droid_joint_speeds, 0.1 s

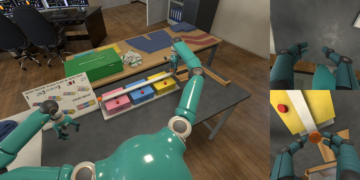R joints 133 86 -95 50 103 -102 13, 560 -552 153, -1 -1 -100, 93 -36 0, 43, tips 0 -30 146, 12 29 146, -12 30 147. L joints 134 99 -72 127 -59 101 -19, 372 276 166, 0 0 -100, 17 -98 0, 38, tips 0 28 146, 12 -27 147, -12 -27 147. Torso joints 337. Base. Camera -137 56 850, 66 -24 -71, -43 -90 -9

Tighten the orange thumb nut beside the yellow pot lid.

[-0.06, 0.04, 0.01, 0.12, 0.02, 0.07, -0.08, 0.67, 0.000, 0.000, 0.000, 0.000, 0.000, 0.000, 0.000, 0.000, 0.000, 0.00, 0.00, 0.00, 0.00, 0.00, 0.00, 0.00, 0.70, 0.000, 0.000, 0.000, 0.000, 0.000, 0.000, 0.000, 0.000, 0.000, 0.000, 0.000, 0.000, 0.00]
